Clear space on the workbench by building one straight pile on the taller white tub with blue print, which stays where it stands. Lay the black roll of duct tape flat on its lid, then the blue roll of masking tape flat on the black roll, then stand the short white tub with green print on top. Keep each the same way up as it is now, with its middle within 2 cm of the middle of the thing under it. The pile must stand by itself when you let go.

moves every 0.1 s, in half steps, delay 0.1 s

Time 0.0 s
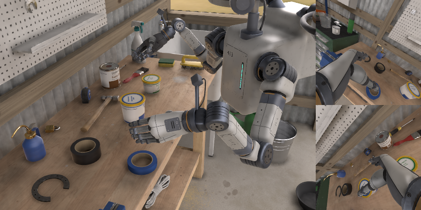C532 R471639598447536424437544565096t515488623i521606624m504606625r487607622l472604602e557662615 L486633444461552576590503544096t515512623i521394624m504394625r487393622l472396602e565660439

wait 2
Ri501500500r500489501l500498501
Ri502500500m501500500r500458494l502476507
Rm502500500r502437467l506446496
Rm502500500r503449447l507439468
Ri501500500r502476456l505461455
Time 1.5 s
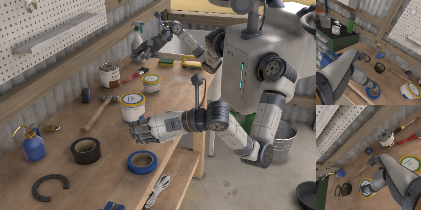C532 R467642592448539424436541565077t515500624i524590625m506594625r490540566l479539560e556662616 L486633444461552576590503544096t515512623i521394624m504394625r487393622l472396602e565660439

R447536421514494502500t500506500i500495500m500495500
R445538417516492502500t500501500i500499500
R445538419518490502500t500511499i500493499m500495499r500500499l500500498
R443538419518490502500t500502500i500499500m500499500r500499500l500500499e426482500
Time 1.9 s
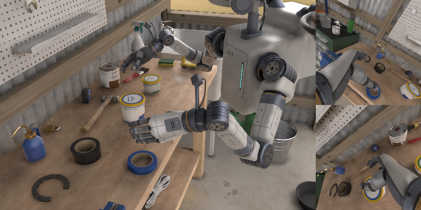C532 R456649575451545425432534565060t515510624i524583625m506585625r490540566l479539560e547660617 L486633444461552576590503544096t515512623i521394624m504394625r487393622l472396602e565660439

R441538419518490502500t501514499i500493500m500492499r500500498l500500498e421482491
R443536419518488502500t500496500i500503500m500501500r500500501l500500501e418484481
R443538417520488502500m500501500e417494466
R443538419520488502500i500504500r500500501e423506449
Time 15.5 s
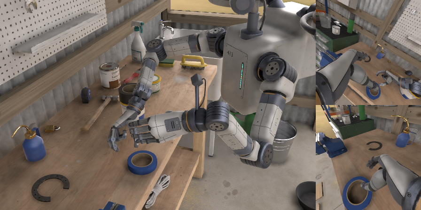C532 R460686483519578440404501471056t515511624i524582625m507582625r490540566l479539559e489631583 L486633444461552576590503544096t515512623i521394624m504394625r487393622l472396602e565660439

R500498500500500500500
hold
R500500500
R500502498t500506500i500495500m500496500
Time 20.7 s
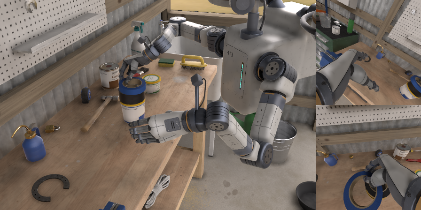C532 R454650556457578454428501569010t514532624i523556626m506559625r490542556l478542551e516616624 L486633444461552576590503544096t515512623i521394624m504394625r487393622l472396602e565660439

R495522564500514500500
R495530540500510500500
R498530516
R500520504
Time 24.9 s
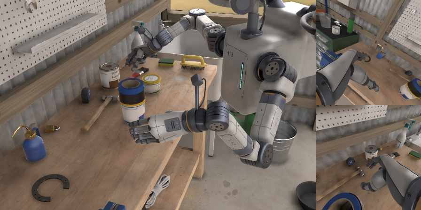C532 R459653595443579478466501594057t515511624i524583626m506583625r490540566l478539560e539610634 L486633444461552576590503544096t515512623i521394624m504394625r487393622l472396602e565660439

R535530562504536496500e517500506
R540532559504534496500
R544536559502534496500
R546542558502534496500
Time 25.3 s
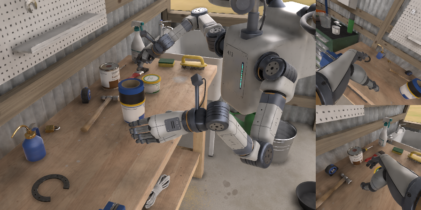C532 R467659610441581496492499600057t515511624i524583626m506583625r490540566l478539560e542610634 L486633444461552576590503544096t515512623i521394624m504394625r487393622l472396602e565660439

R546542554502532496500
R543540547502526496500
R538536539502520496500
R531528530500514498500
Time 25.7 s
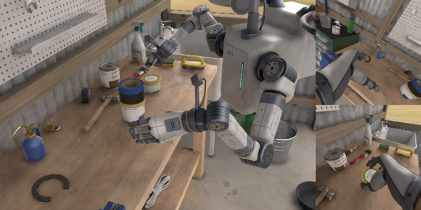C532 R477668622444582511515497599057t515511624i524583626m506583625r490540566l478539560e545608634 L486633444461552576590503544096t515512623i521394624m504394625r487393622l472396602e565660439

R522520521500508498500
R513512512500504498500
hold
hold
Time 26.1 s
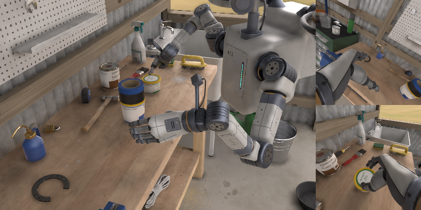C532 R482673627446583515522497597057t515511624i524583626m506583625r490540566l478539560e547606634 L486633444461552576590503544096t515512623i521394624m504394625r487393622l472396602e565660439

hold
Rt500498500i500503499m500501500
Rt500486500i500517497m500510499r500501505l501500502
Rt500469495i499533491m499522497r498511532l500501519
Rt499462487i498538485m498538488r496548548l496525542
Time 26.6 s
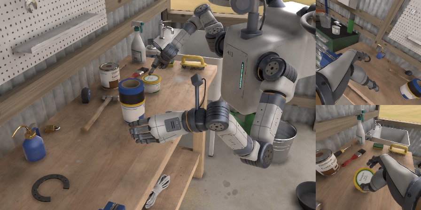C532 R482673627446583515522496597073t515503625i524593624m506588625r490541569l479538561e547606634 L486633444461552576590503544096t515512623i521394624m504394625r487393622l472396602e565660439

Rt498467483i498530485m498536485r496580535l491566536
Rt500481486i498517489r499577508l491581506
Rt501492492i499507495m499512493r502541493l494559485
Rr502518491l499527481
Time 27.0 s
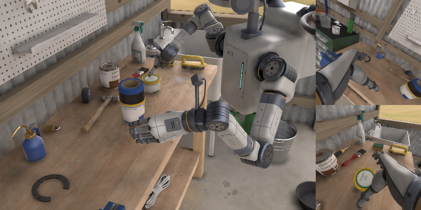C532 R482673627446583515522497597096t514465608i521629608m504627610r486620611l470609598e547606634 L486633444461552576590503544096t515512623i521394624m504394625r487393622l472396602e565660439

Rt501501500i500498502m500500501r501505498l501506495
R494512501t500504505i500494505m500494505r500498503l502498502e492512499
R484530502r500496504l501497503
R476544501t500505504i500494504m500494504r500494504l501497504
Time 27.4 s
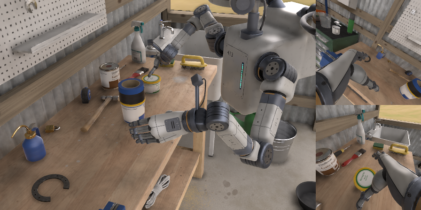C532 R481675627446583515523497597096t515466609i521626610m504627612r488626609l471621589e546607634 L486633444461552576590503544096t515512623i521394624m504394625r487393622l472396602e565660439

R477552503t500505503i500495504m500495504r500495504l501498503
R484550502i500496504m500495504r500495504
R490544501i500496504m500495504r500496503l501496504
R496534500t500502502i500494504m500495504r500495504l500495505
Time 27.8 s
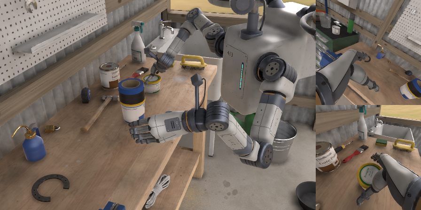C532 R477685627446583515522497597096t515472614i521621615m504620617r488620613l472617593e538611633 L486633444461552576590503544096t515512623i521394624m504394625r487393622l472396602e565660439

R498528500t500503502i500493505m500495504r500495503l500495504
R500518500t500504502i500493504m500494503r500495503l500495504
Rt500504502m500494503r500494503l500495503
Rt500504502i500498500m500494503r500495503l500495504
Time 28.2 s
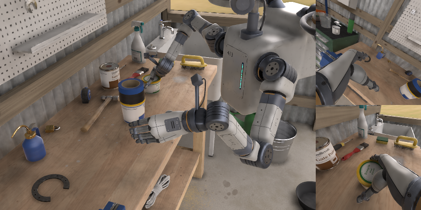C532 R476690628446583516523496597096t515476616i522616619m504613621r488614617l472611598e534612632 L486633444461552576590503544096t515512623i521394624m504394625r487393622l472396602e565660439

Rt500504503m500495503r500496503l500495503
Rt500504502i499499500m500495502r500496502l500495503
Rt500504502m500500499r499500500l500496503
Rt500506503i499500500m500501499r500501499l500499501
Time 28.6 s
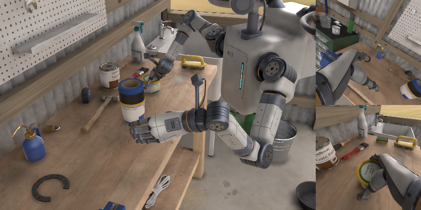C532 R476690628446583516523496597096t515481619i522615619m504609624r488610620l472604602e533612632 L486633444461552576590503544096t515512623i521394624m504394625r487393622l472396602e565660439

hold
R500500500t500504503m500501500l500499501
Rt500504502
Rt500505502l500498501
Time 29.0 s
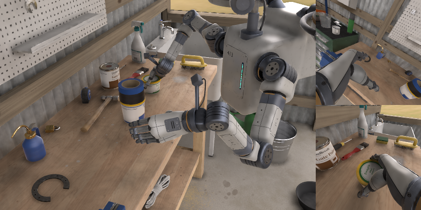C532 R476690627446583515522497597096t515485622i522616619m504610623r488611619l472603603e533612632 L486633444461552576590503544096t515512623i521394624m504394625r487393622l472396602e565660439

Rt500506502l501500500
Rt500508502i499495502m500498500r500499500l500503498
Rt500524504i499487504m500493501r500497501
Rt501538503i499480506m500489502r500496501l500502499
Rt501539502i499480506m500489502r500496501l500501500
Rt500535501i499480505m500489501r500496501l500499500
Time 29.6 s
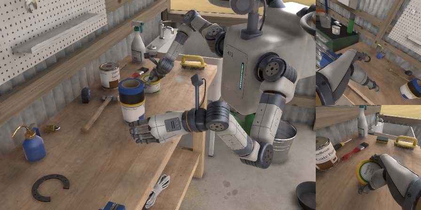C532 R476690627446583515522497597096t515496625i522612619m504608623r488609620l472603603e534612632 L486633444461552576590503544096t515512623i521394624m504394625r487393622l472396602e565660439

Ri499479506m501488502l501500500
Rm501487502l500501499
Ri498478506l500502499
hold
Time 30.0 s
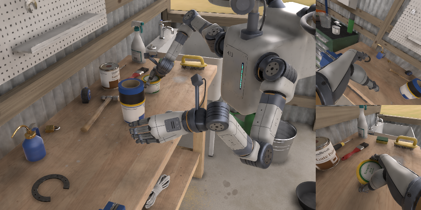C532 R476690627446583515523496597096t515498625i522613619m504608623r487608620l472604602e534612632 L486633444461552576590503544096t515512623i521394624m504394625r487393622l472396602e565660439

R500502502500500500500
hold
R500492502
R500476500t499533501r501497501
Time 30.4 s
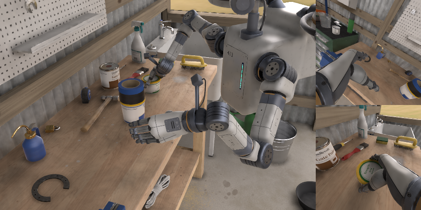C532 R476690627446583516523496597096t515497625i522613619m504608623r487608620l472604602e533613632 L486633444461552576590503544096t515512623i521394624m504394625r487393622l472396602e565660439

R498452502500496500500
R496434502500490500500
R496416504500482500500e569474510
R493404505500472502500e588474506
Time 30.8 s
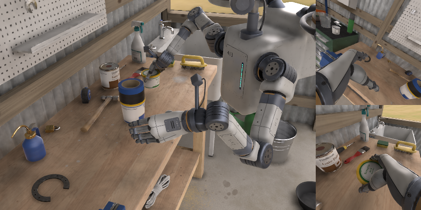C532 R476680628446583513517496598096t515497625i522613620m503608623r487608620l472604602e539609634 L486633444461552576590503544096t515512623i521394624m504394625r487393622l472396602e565660439

R492404501500468502500
R491404493500466500500
R490410483500464500500
R489418475500462500500t499533501m502487502r502496501
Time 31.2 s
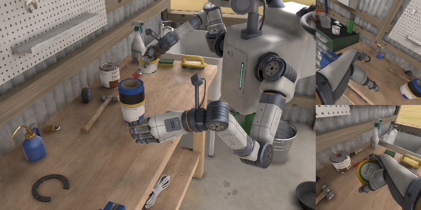C532 R474660627444583499494497600096t515497625i522613620m503608623r487608620l472604602e557603634 L486633444461552576590503544096t515512623i521394624m504394625r487393622l472396602e565660439

R486426462500462500500e535494492
R485436454502462500500
R484450446502464502500
R485458442500464502500
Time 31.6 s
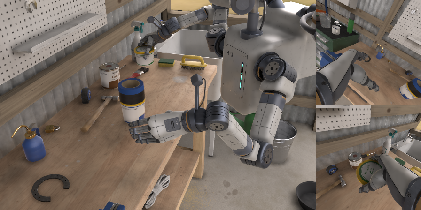C532 R471645618447583484466496594096t514497625i522613620m503608624r488608620l472604602e566601632 L486633445461552576590503544096t515512623i521394624m504394625r487393622l472396602e565660439

R485466436500464500500t499532501i497479505r501497501l500499500
R484472432500464500500
R484478430500464500500
R484482428500464500500t500533501r501500501l501502499
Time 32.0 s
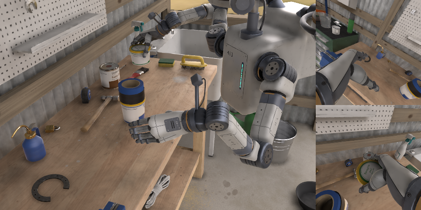C532 R468639603453583470442496581096t514496625i521612620m503607624r488608620l471602603e564601633 L486633444461552576590503544096t515512623i521394624m504394625r487393622l472396602e565660439

R486484426500464500500r501498502e465512506
R485484420500462502500r501496502
R485482418500464502500r501492502
R486484414500464500500l500499501
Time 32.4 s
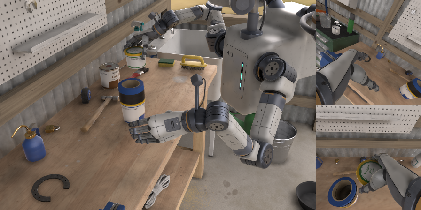C532 R465636586463583458422496562096t513496625i521612620m503607624r487609620l472604602e557603634 L486633444461552576590503544096t515512623i521394624m504394625r487393622l472396602e565660439

R486486410500466500500
R486490408500468500500r501498501l500498501
R489500418500472500500
R492512433500478500500
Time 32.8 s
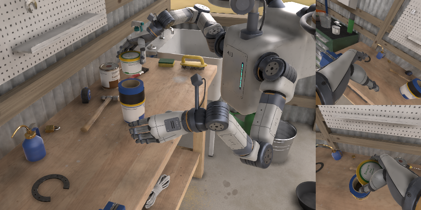C532 R462634566475583451409497541096t513496625i521612620m503607624r487608620l472602603e542606634 L486633444461552576590503544096t515512623i521394624m504394625r487393622l472396602e565660439

R495522453500486500500t501533501r502494502l500501499
R499528478500492500500
R503522492l500503499
R502506500
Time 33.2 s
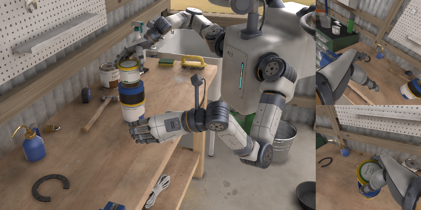C532 R462640557480583448405497532096t513496625i521612620m503607624r487608620l472603603e533608632 L486633444461552576590503544096t515512623i521394624m504394625r487393622l472396602e565660439

hold
hold
hold
R502500502
R502506502
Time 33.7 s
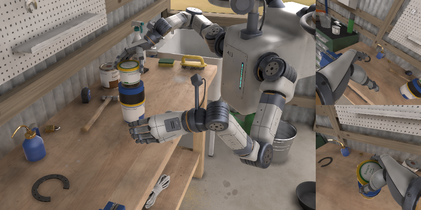C532 R462640557480583448405497532096t514496625i521612620m503607624r487608620l472605602e533608632 L486633444461552576590503544096t515512623i521394624m504394625r487393622l472396602e565660439

R504508502
R504508502
R502506500
R500506500
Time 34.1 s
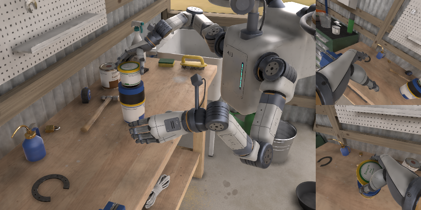C532 R462642558480583448405497532096t514496625i521612620m503607624r487608620l472605602e534608632 L486633444461552576590503544096t515512623i521394624m504394625r487393622l472396602e565660439

R500506500
R502504500t502532502i497480505m502488502r501494502l500499500
R502502500
R502504500
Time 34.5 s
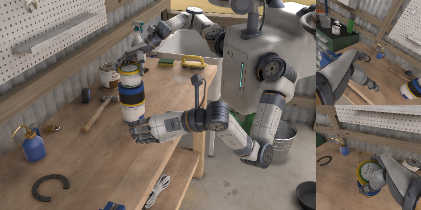C532 R462644558480583448405497532096t514495625i521612620m503607624r487608621l472604602e534608632 L486633444461552576590503544096t515512623i521394624m504394625r487393622l472396602e565660439

R500506500r502499501l500502499
R500506502500500500500
Rt500533501r502494502
R500496500t499532501r501491502
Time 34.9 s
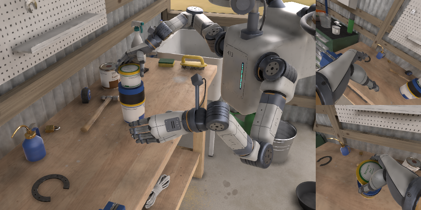C532 R462645558479583448405496532096t516495625i521612620m504607624r487609621l472606601e534607632 L486633444461552576590503544096t515512623i521394624m504394625r487393622l472396602e565660439

hold
R500498500
Rt498532501r502500501
hold
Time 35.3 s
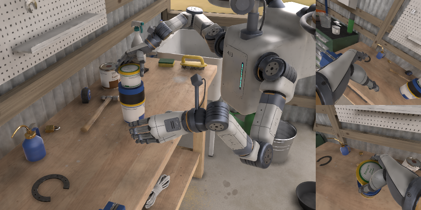C532 R462644558480583448405497532096t515496625i521611620m503607624r487606621l472606601e534608632 L486633444461552576590503544096t515512623i521394624m504394625r487393622l472396602e565660439

hold
R500504500t500516502i499490503m501494501r501497501
R500506500t501500500i500499500m500499500r500497500
Rt501498500i500502499m500502499r500500499l500502499
Rt500497500i499504497m500504498r500503498l500505497
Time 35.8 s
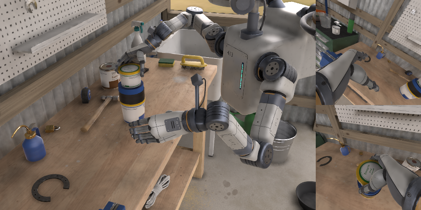C532 R462645558479583448405496532096t515494624i522612619m504607624r487609621l472606601e534607632 L486633444461552576590503544096t515512623i521394624m504394625r487393622l472396602e565660439

Rt500492498i499511492m500511493r500506496l500509493
R500498500t500478489i499517487m500521484r500521484l498515485
R500474500t504469475m500517487r500518486
R498446504t499478482i500507495m500511492r500513490
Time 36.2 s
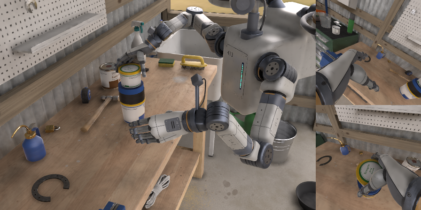C532 R462645558480583448405497532096t515483621i521623612m503619617r487617615l471614595e534608632 L486633444461552576590503544096t515512623i521394624m504394625r487393622l472396602e565660439

R494430521498500500500t499493492i500501500l499506493
R489432543r500502499l499504495
R480444570496500502500
R473462592496500504500
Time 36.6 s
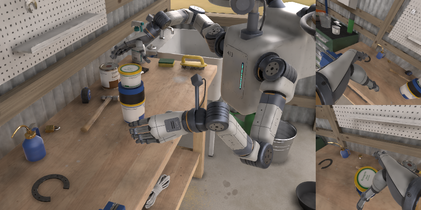C532 R461632562480583448405497532096t515464606i521630607m503630609r487630605l470623585e536607633 L486633444461552576590503544096t515512623i521394624m504394625r487393622l472396602e565660439

R472476602
R472484603498500502500l499502497e534500504
R472492605498500502500e522506503
R472498602498500504500e512508501
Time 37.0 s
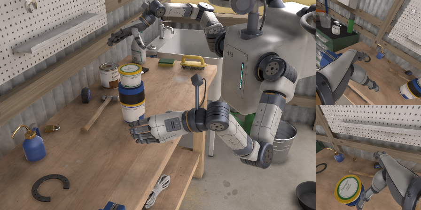C532 R455626583479581445405497532096t515464606i521630607m503630609r487631605l470623586e547604634 L486633444461552576590503544096t515512623i521394624m504394625r487393622l472396602e565660439

R475504598498502502500e504514502
R476508590498502502500e494512501
R477514576
R483518562
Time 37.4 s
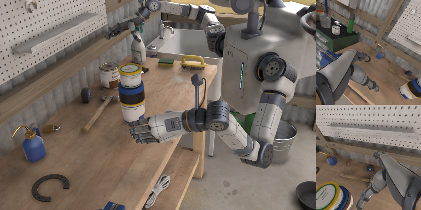C532 R449626604478579443405497532096t515464606i521630607m503630609r487631605l470623586e548607634 L486633444461552576590503544096t515512623i521394624m504394625r487393622l472396602e565660439

R489514545
R493508529500500500500
R496506514
hold
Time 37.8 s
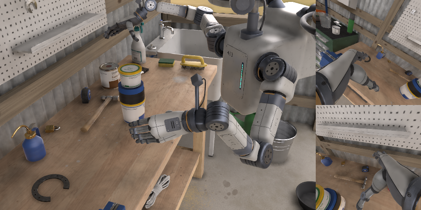C532 R446629614478579442405497532096t515464606i521630607m503630609r487631605l470623586e546608634 L486633444461552576590503544096t515512623i521394624m504394625r487393622l472396602e565660439

R500500500
hold
hold
hold
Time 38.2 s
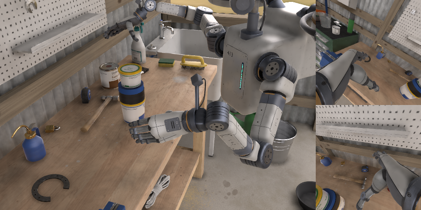C532 R445629615478579442405497532096t515464606i521630607m503630609r487631605l470623586e546608634 L486633444461552576590503544096t515512623i521394624m504394625r487393622l472396602e565660439

hold
hold
hold
hold
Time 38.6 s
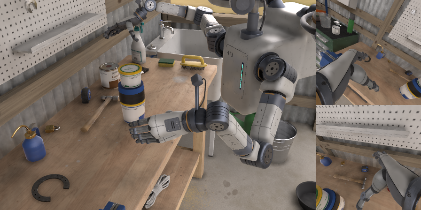C532 R445629615478579443405497532096t515464606i521630607m503630609r487631605l470623586e546608634 L486633444461552576590503544096t515512623i521394624m504394625r487393622l472396602e565660439

done
